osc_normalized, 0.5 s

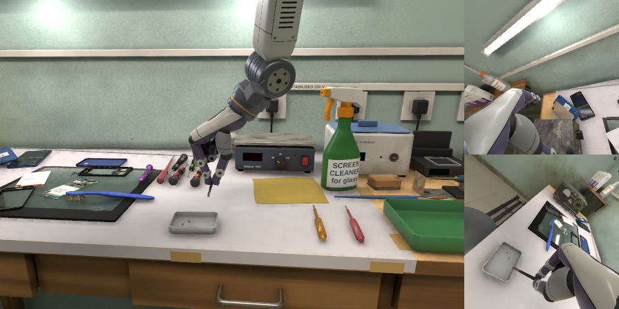R 238 -478 63, 1 0 -100, 53 85 1, 0, tips 16 38 124, 17 51 125, 7 45 63, -10 43 56, -22 41 51. L 624 -36 365, 0 0 -100, -100 0 0, 96, tips 15 12 123, 21 -106 124, 4 -106 125, -13 -107 122, -28 -104 102. Base. Camera -316 -272 278, 88 -40 -27, -41 -91 0

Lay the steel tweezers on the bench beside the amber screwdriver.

[-0.500, -0.417, -0.034, -0.002, 0.000, -0.030, 1.00, 0.000, 0.000, 0.000, 0.000, 0.000, 0.000, 0.000, 0.000, 0.000, 0.000, 0.000, 0.000, 0.000, 0.000, 0.000, 0.000, 0.000, 0.000, 0.000, 0.000, 0.000, -1.00, 0.000, 0.000, 0.000, 0.000, 0.000, 0.000, 0.000, 0.000, 0.000, 0.000, 0.000, 0.000, 0.000, 0.000, 0.000, 0.000, 0.000, 0.000]
